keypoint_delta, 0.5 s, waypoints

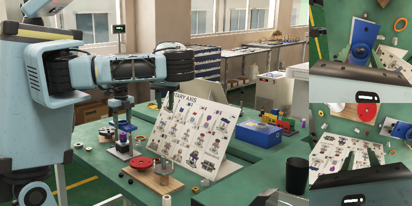R 37 385 1256, 1 100 1, -91 0 42, 40. L -152 495 1358, 1 100 -1, 77 0 64, 56. Base. Camera 643, 0 28 96, 100 2 0

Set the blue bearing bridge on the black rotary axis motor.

L500510500492501494507501507 B500500500
